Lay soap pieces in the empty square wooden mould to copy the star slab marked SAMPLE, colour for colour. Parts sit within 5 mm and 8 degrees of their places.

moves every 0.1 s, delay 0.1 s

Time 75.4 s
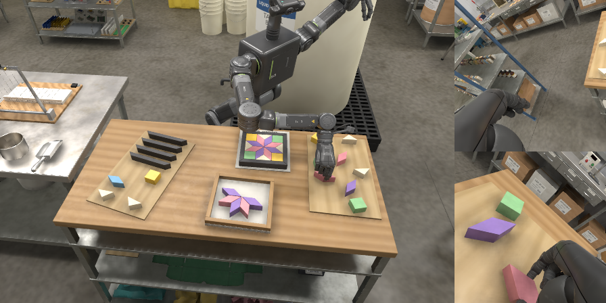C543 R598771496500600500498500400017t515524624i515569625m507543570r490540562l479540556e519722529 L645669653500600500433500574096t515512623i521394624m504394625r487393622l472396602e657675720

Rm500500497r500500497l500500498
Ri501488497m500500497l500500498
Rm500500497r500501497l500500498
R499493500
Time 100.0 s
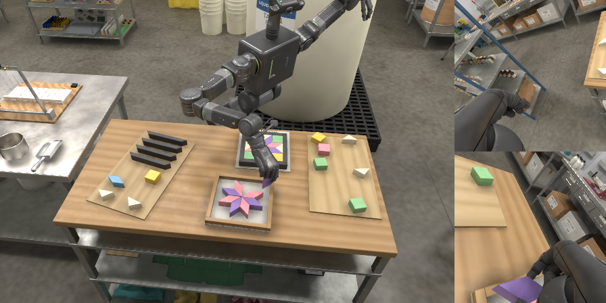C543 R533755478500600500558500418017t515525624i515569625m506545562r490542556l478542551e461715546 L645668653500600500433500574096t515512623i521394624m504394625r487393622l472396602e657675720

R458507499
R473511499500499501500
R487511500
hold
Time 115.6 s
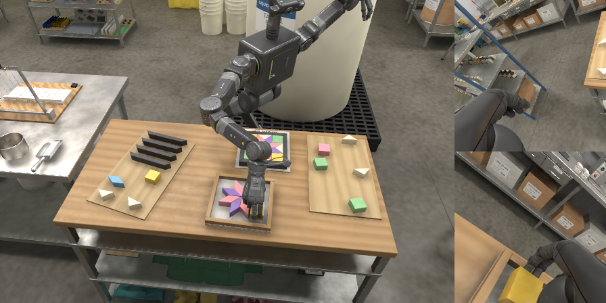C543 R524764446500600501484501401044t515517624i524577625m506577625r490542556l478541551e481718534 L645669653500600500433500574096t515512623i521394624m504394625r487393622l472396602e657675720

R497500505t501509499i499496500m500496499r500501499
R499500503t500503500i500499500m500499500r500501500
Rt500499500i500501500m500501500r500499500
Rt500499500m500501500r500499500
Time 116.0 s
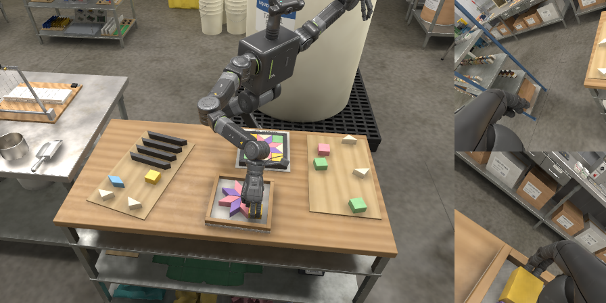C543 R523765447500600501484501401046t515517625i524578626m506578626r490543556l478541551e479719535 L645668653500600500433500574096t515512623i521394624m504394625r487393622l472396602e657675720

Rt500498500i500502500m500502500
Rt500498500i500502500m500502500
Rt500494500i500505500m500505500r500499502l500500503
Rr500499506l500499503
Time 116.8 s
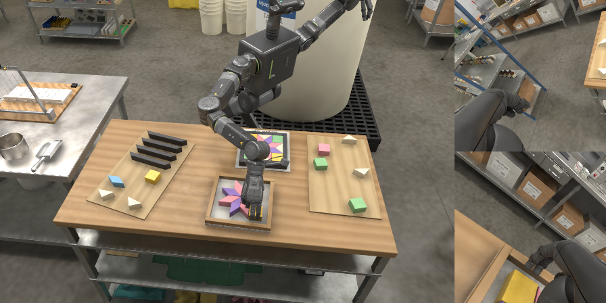C543 R523765447500600501484501401058t515510625i524583626m506584625r490540562l479539556e479719535 L645669653500600500433500574096t515512623i521394624m504394625r487393622l472396602e657675720

Rr500500502
Rr500500502
Rr500500502l500500501
Rr500500502
R502492503
R507480506
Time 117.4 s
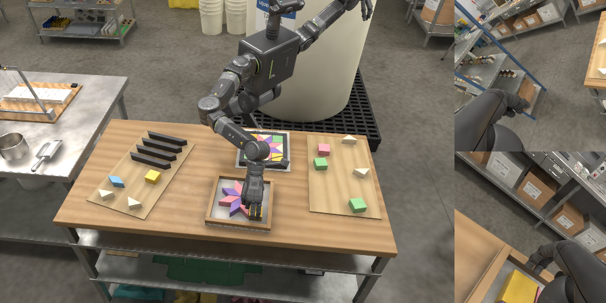C543 R523765447500600501484501401059t515510625i524583626m506584625r490540566l478539559e479718535 L645669653500600500433500574096t515512623i521394624m504394625r487393622l472396602e657675720

R517474515
R530478527500498501500e500493500
R540489537500497501500i500501500m500501500e500494500
R544495541500496500500
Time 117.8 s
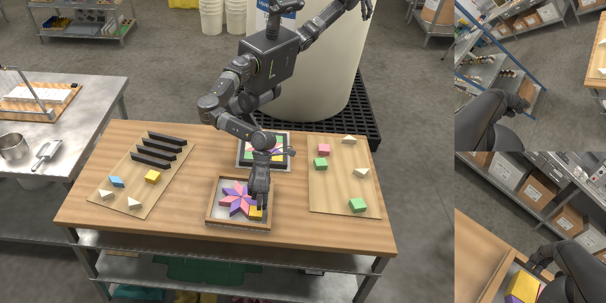C543 R532757456500600500486500401059t515510625i524584626m506584625r490540566l478539559e479716535 L645668653500600500433500574096t515512623i521394624m504394625r487393622l472396602e657675720

R545498542500496500500
R544498540500496500500
R545499540501496500500
R545500540501496500500
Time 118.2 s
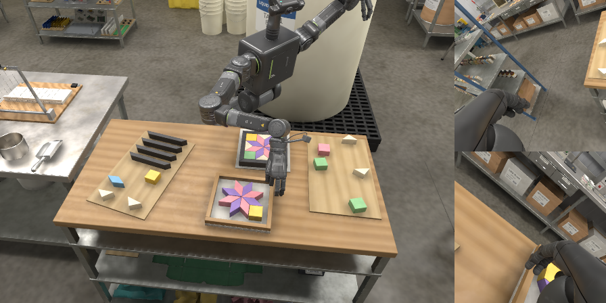C543 R547757469500600500491500400059t515510625i524584625m506584625r490540566l478539559e481716534 L645669653500600500433500574096t515512623i521394624m504394625r487393622l472396602e657675720

R545499541501496500500e520499493
R544499541500496500500e522498493
R544499541500495500500e525498493
R544499540500495500500
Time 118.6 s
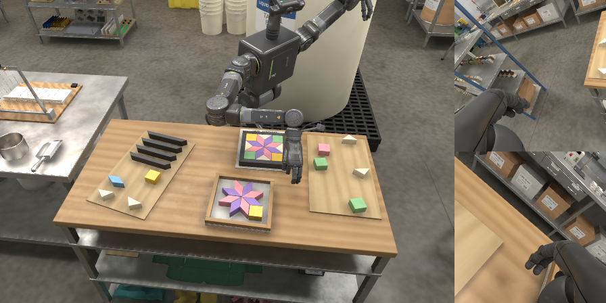C543 R564757485500600500496500400059t515510625i524584625m506584625r490540566l478539559e488716532 L645669653500600500433500574096t515512623i521394624m504394625r487393622l472396602e657675720

R544499540501496500500
R545499541501496500500
R545500541501496500500
R544501541500496500500e540499497
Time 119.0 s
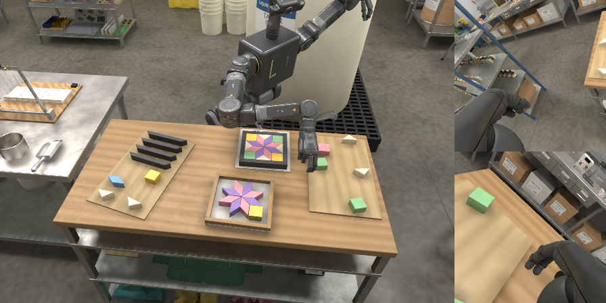C543 R581757500500600500502500400059t515510625i524584625m506584625r490540566l478539559e500717529 L645669653500600500433500574096t515512623i521394624m504394625r487393622l472396602e657675720

R540505537500497500500
R533511531500497499500
R523517521
R511518510
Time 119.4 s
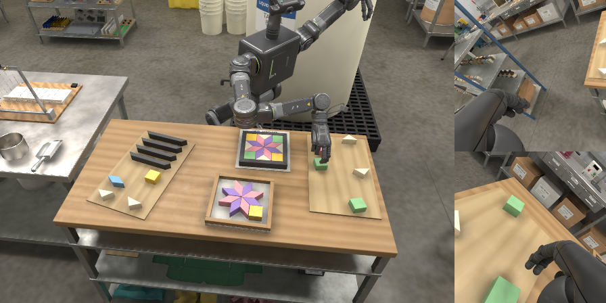C543 R596760513500600500506500400059t515510625i524584625m506584625r490540566l478539559e515718528 L646669654500600500433500574096t515512623i521394624m504394625r487393622l472396602e657674721

R503514503
R499508501
R499501500500500500500
R499499500
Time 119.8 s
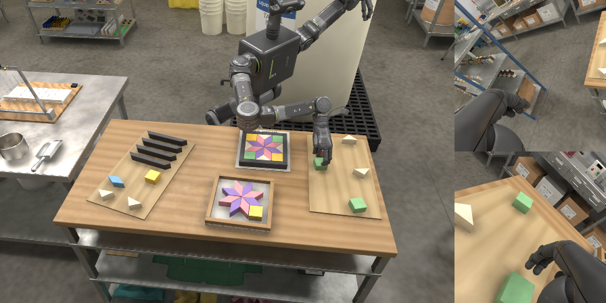C543 R598765515500600500506500400059t515510625i524584625m506584625r490540566l478539559e517721529 L645669653500600500433500574096t515512623i521394624m504394625r487393622l472396602e657675720

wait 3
R498500500
R497500499
hold
hold
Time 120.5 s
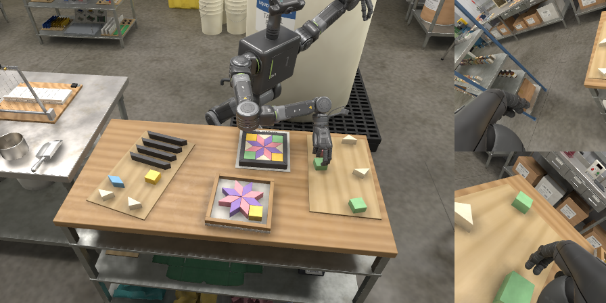C543 R597765515500600500506500400059t515510625i524584625m506584625r490540566l478539559e517721529 L645669653500600500433500574096t515512623i521394624m504394625r487393622l472396602e657675721

hold
R500507500
R500514500
R500517501
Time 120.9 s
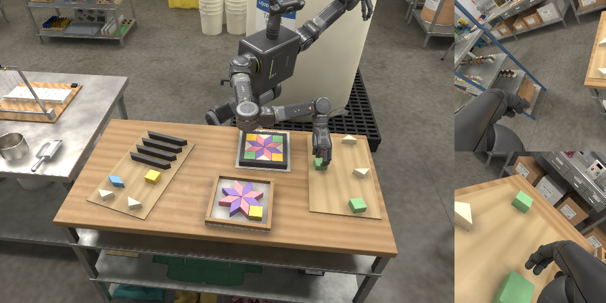C543 R597766514500600500506500400059t515510625i524584625m506584625r490540566l478539559e517721529 L645669653500600500433500574096t515512623i521394624m504394625r487393622l472396602e657675721

R500513501
R500508500
R499503500
hold
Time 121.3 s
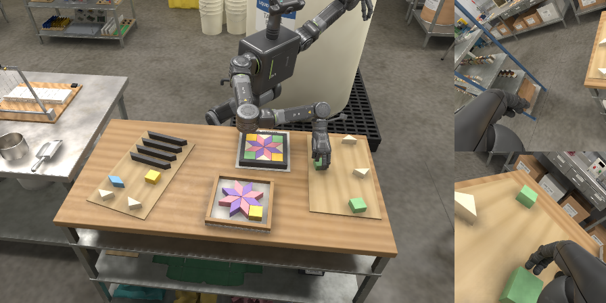C543 R597771514500600500506500400059t515510625i524584625m506584625r490540566l478539559e517724529 L645669653500600500433500574096t515512623i521394624m504394625r487393622l472396602e657675721

Rt500503500i500497500m500497500
Rt500508500i500492500m500491500
Rt500502500i500496500m500495500
Rt500505500i500498500r500500499l501500499
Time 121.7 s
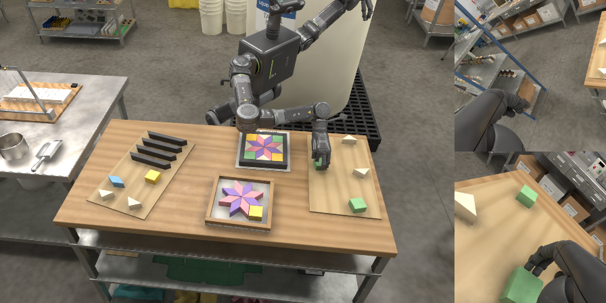C543 R597771514500600500506500400049t515514625i524579626m506579626r490540566l478539559e517724529 L645669653500600500433500574096t515512623i521394624m504394625r487393622l472396602e657675721

Rt500510499i499496500m500496499r500500497l501500497
Rt500513498i499494499m500495498
Rr500500497l501500497
Rt501511498i500493499m500493499r500500497
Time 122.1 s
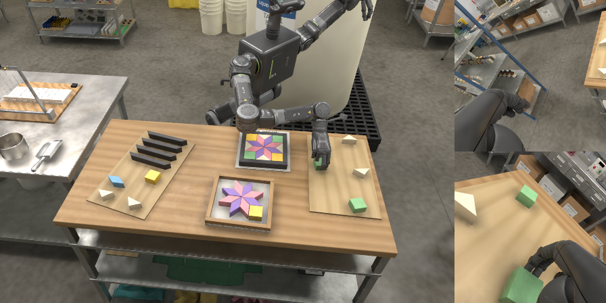C543 R597771514500600500506500400045t515518624i523578625m506578625r490540563l479539557e517724529 L645669653500600500433500574096t515512623i521394624m504394625r487393622l472396602e657675721

Rr500500497l501501498
Rr500500497l500500498
Rr500500497l500500498
hold
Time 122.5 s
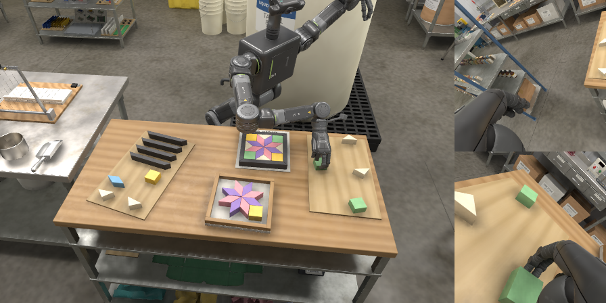C543 R597771514500600500506500400044t515517624i524577625m507577625r491540559l479539553e517724529 L645669653500600500433500574096t515512623i521394624m504394625r487393622l472396602e657675721

Rr500501498l500501498
hold
R499493500e500494499
R499482500r499501499l500501499e501490499
R494468497e495484498
R485458492e487481498
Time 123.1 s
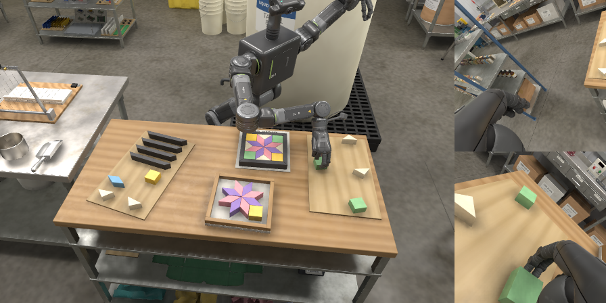C543 R597769514500600500506500400044t515517624i524577625m507577625r490541557l479541552e517722529 L645669653500600500433500574096t515512623i521394624m504394625r487393622l472396602e657675720

R471462485500502500500r500501499l500501500e472483498
R456474478500504500500e460489500
R446488472500505500500e451495503
R443496470500505500500e448499506
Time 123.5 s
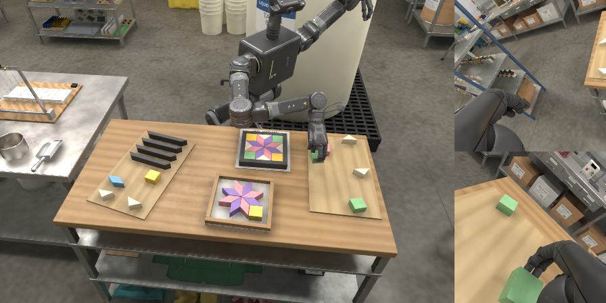C543 R588756509500600500504500400044t515517624i524577625m507577625r490542556l478542551e508716528 L646669653500600500433500574096t515512623i521394624m504394625r487393622l472396602e657675720

R444499470500505500500e450499509
R443500471500506500500e451499512
R444499471500506500500
R443499471500506500500
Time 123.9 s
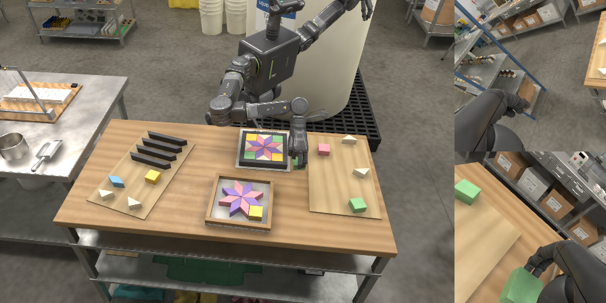C543 R567755498500600500497500400044t515517624i524577625m507577625r490542556l478542551e489716531 L645668653500600500433500574096t515512623i521394624m504394625r487393622l472396602e657675720

R444499470500506501500
R444499470500506501500
R447500472500505500500
R451503475500504500500
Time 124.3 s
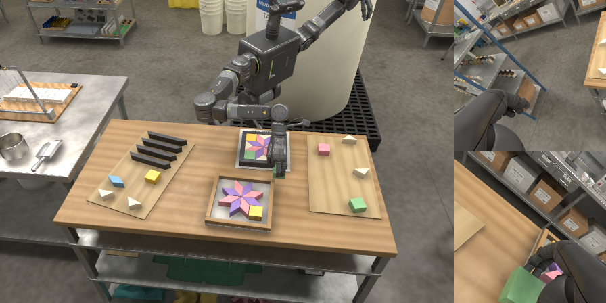C543 R545755487500600501489500401044t515517624i524577625m507577625r490542556l478542551e474716537 L645669653500600500433500574096t515512623i521394624m504394625r487393622l472396602e657675720

R462506480500503500500
R476510487
R489510494
hold
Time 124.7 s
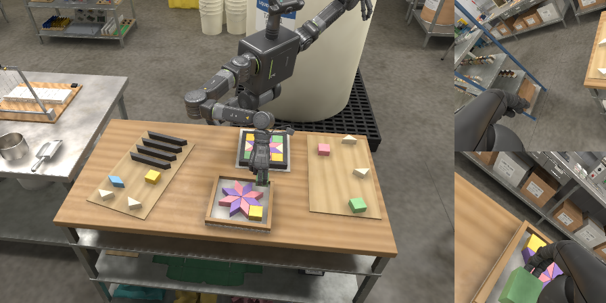C543 R530758479500600501485501401044t515517624i524577625m507577625r490542556l478542551e465716543 L645668653500600500433500574096t515512623i521394624m504394625r487393622l472396602e657675720

hold
hold
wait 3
R502499501
hold
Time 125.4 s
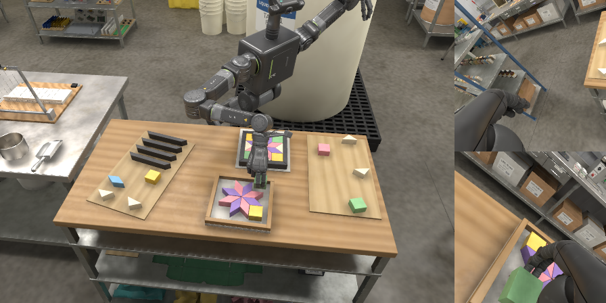C543 R529759478500600501485501401044t515517624i524577625m507577625r490542556l478542551e465716543 L645668653500600500433500574096t515512623i521394624m504394625r487393622l472396602e657675720

hold
hold
R500505500
R500510500499500501500
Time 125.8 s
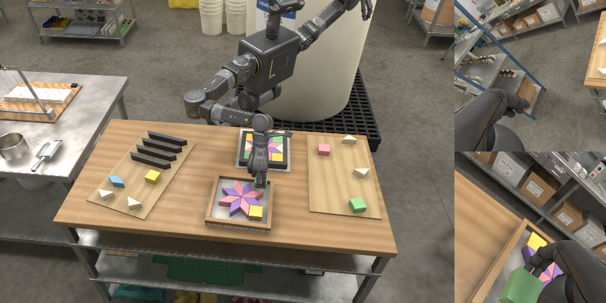C543 R529759479500600501485501401044t515517624i524577625m507577625r490542556l478542551e465716543 L645668653500600500433500574096t515512623i521394624m504394625r487393622l472396602e657675720

R499513500
R499510499
R497506498
R496503497
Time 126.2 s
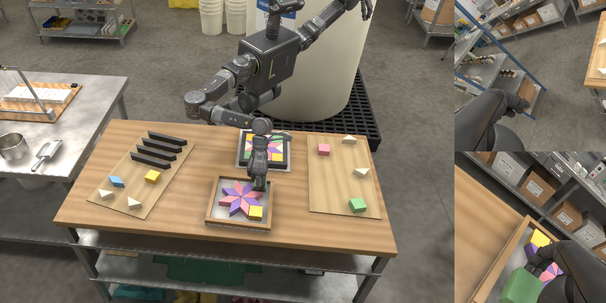C543 R529764478499600500485500401044t515517624i524577625m507577625r490542556l478542551e465717543 L645668653500600500433500574096t515512623i521394624m504394625r487393622l472396602e657675720

R496501497
R497501498t501509499i499496500m500496499r500501500
Rt500503500i500499500m500499500
R500500500t500499500i500501500m500501500r500499500
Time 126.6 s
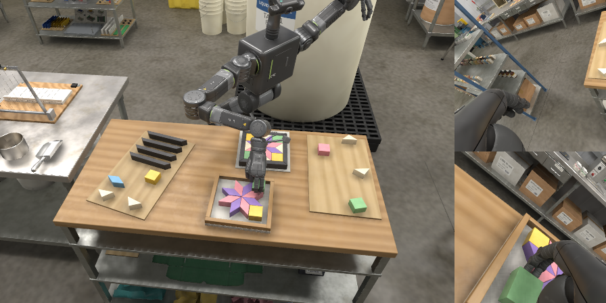C543 R527765477499600500485500401045t515517624i524577625m507577625r490543556l478542551e464717543 L645668653500600500433500574096t515512623i521394624m504394625r487393622l472396602e657675720

Rt500499500i500501500m500501500r500499500
Rt500498500i500502500m500502500
Rt500498500i500502500m500502500
Rt500494500i500505500m500505500r500500503l501498502
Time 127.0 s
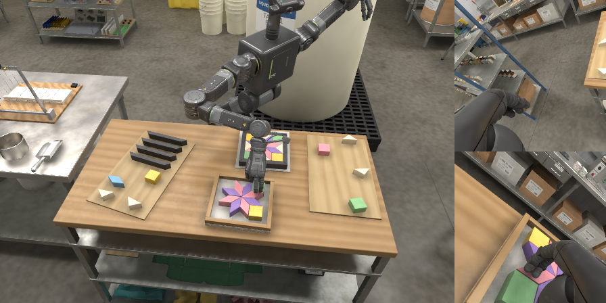C543 R527765477499600500485500401049t515515624i524579625m507579626r490542556l478542551e464717544 L645668653500600500433500574096t515512623i521394624m504394625r487393622l472396602e657675720

Rr500499504l500499502
Rr500499507l500498505
Rl500499504
Rr500500504
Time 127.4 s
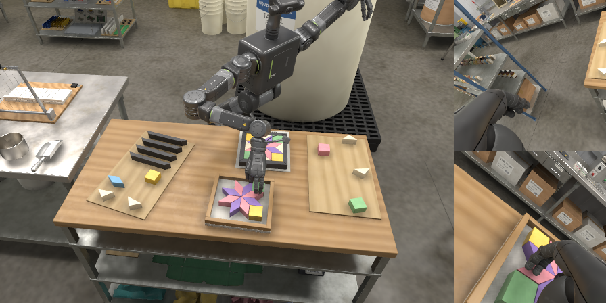C543 R527765477499600500485500401058t515510624i524583625m507583625r490541562l478540555e464717544 L645668653500600500433500574096t515512623i521394624m504394625r487393622l472396602e657675720

Rl500500502
Rr500500502
Rl500500502
hold
Rl501500501
R503492502
R508480505500499500500
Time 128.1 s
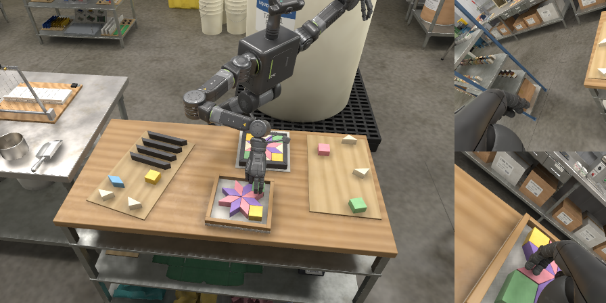C543 R527765477499600500485500401059t515510624i524583625m507583625r490541566l478539559e464717544 L645668653500600500433500574096t515512623i521394624m504394625r487393622l472396602e657675720

R520474513500496500500
R534480523500492500500e511495492
R545490531500489500500t500505500i500495500m500495500
R549496534500487501500
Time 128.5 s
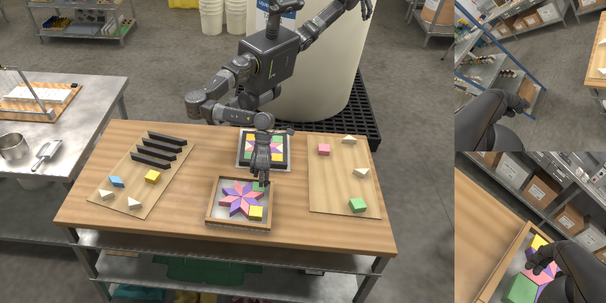C543 R534758481500600500490500401059t515510624i524583625m507583625r490541566l479539559e466716542 L645668653500600500433500574096t515512623i521394624m504394625r487393622l472396602e657675720

R550498535501486500500t500501500i500499500m500499500
R551499535501485500500t500505500i500498500m500498500r500500499
R550499535500486500500t500502500r500499500
R550500535500486500500t500503500
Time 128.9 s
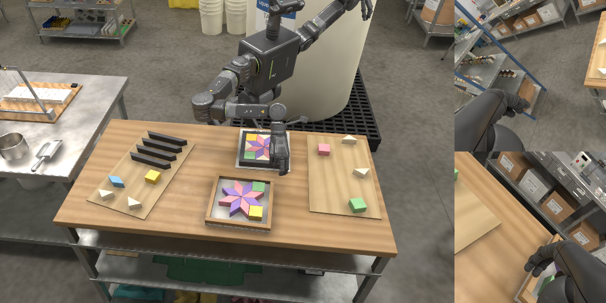C543 R553757494499600500508500400051t515514624i524580626m507580626r490541566l479539559e474716537 L645668653500600500433500574096t515512623i521394624m504394625r487393622l472396602e657675720

R550500535500485500500t499500500
R550500535501485499500e536499488
R550499535501485499500
R550499535500486500500r500501500
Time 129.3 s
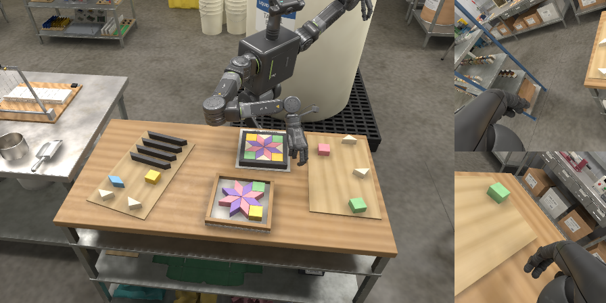C543 R572757507499600500526500404047t515516624i524578626m507578626r490540566l479539559e486717532 L645669653500600500433500574096t515512623i521394624m504394625r487393622l472396602e657675720

R550499534500486500500
R550499534500486500500
R549499534500485499500e542499496
R550499535500485499500e544498498
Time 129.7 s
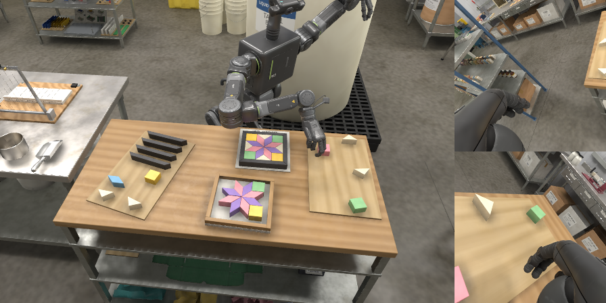C543 R591757520499600500544500410047t515516624i524578626m507578626r490540566l479539559e502718529 L645669653500600500433500574096t515512623i521394624m504394625r487393622l472396602e657675720

R549499535500485499500e545498501
R550500535501486500500e547501503
R549499534500486500500e545501505
R549500534500485499500e546501508
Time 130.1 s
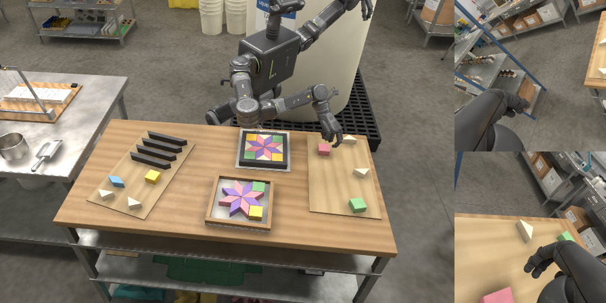C543 R610757533499600500560500420047t515516624i524578626m507578626r490540566l479539559e520717529 L645669653500600500433500574096t515512623i521394624m504394625r487393622l472396602e657675720

R549499534500485499500e546500511
R549500534500486499500e545501513
R544504532500488499500e540503514
R537512527500490499500e534506514
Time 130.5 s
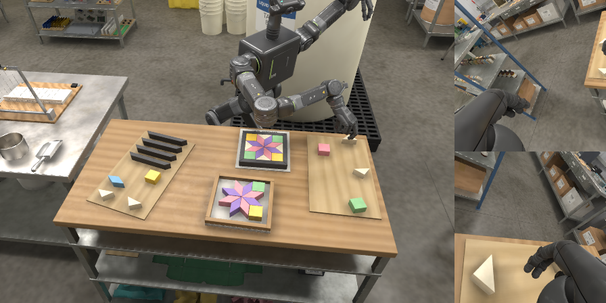C543 R631757548499600500576500435047t515516624i524578626m507578626r490540566l479539559e541717534 L646669653500600500433500574096t515512623i521394624m504394625r487393622l472396602e657675720

R525517518500494499500
R512519509
R502514503
hold
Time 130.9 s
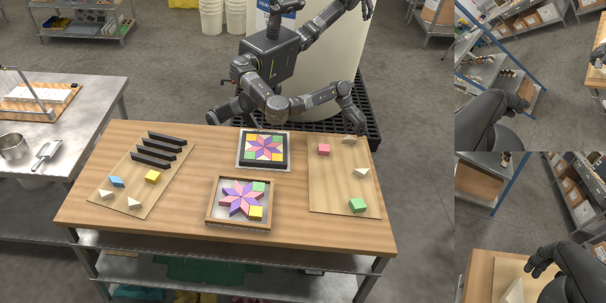C543 R640763554500600500580500440047t515516624i524578626m507578626r490540566l479539559e547720537 L646669654500600500433500574096t515512623i521394624m504394625r487393622l472396602e657674720

R498501500
hold
hold
hold
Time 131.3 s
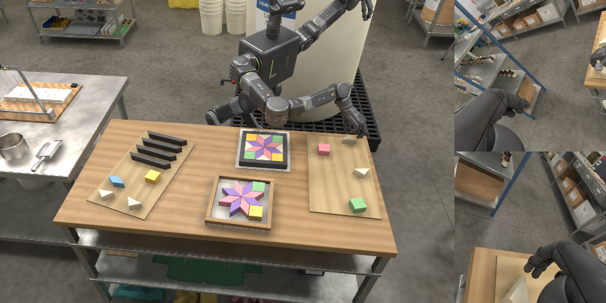C543 R640765554500600500580500440047t515516624i524578626m507578626r490540566l479539559e547721537 L645669653500600500433500574096t515512623i521394624m504394625r487393622l472396602e657674720

hold
R497499499
hold
hold
hold
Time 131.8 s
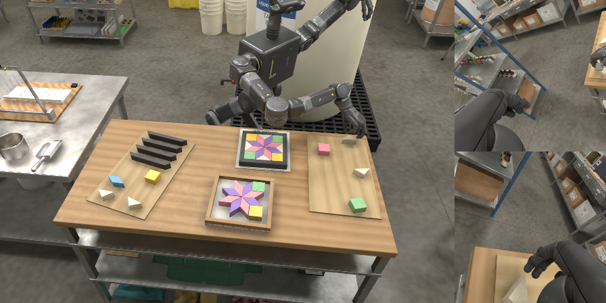C543 R640765554500600500580500440047t515516624i524578626m507578626r490540566l479539559e547721537 L646669653500600500433500574096t515512623i521394624m504394625r487393622l472396602e657675720

R499507500
R499514500
R499517500
R499513500
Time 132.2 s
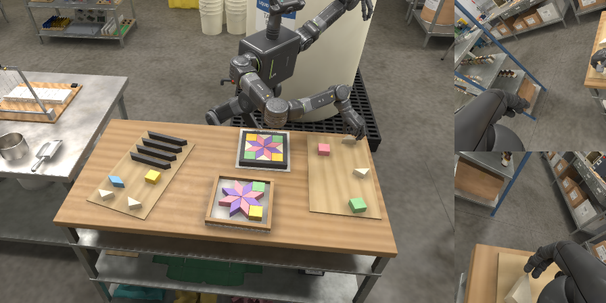C543 R640768554500600500580500440047t515516624i524578626m507578626r490540566l479539559e547723537 L646669654500600500433500574096t515512623i521394624m504394625r487393622l472396602e657675720

R499508500
R499502500500500500500
R499499500
Rt500503500i500497500m500497500
Rt500508500i500491500m500491500
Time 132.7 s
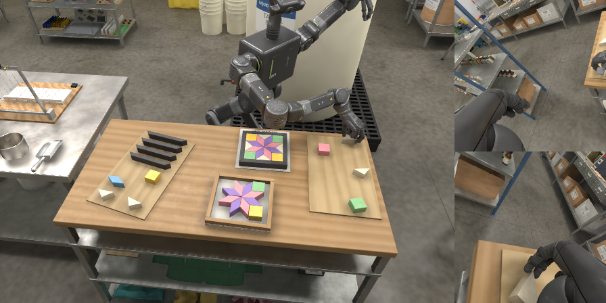C543 R640771554500600500580500440047t515516624i524578626m507578626r490540566l479539559e547725537 L646669653500600500433500574096t515512623i521394624m504394625r487393622l472396602e657675720

Rt500502500i500497500m500498500
Rt501506499i500497499m500497499r500500499l500500499
Rt501507499m500498499r500500497l500500497
Rt501507499i499497500m500496499
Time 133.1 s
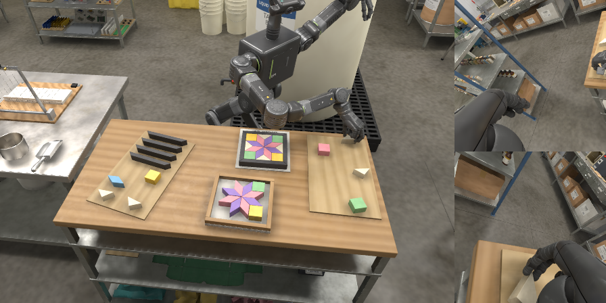C543 R640771554500600500580500440038t515520624i524573625m507573625r490541566l479539559e547725537 L646669653500600500433500574096t515512623i521394624m504394625r487393622l472396602e657675720

Ri499497500r500500497l501500498
Rt500505499i499496500m500495499r500500497l501501498
Rt500506499l500500498
Rr500500497l500500498
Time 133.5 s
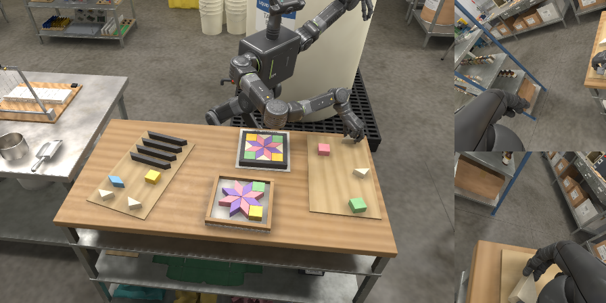C543 R640771554500600500580500440034t515522624i524571625m506572625r490540562l479540556e547725537 L646669653500600500433500574096t515512623i521394624m504394625r487393622l472396602e657675720

R499493500l500500498
R499482500
R495468496r499501498l500501499
R487459490e489477493
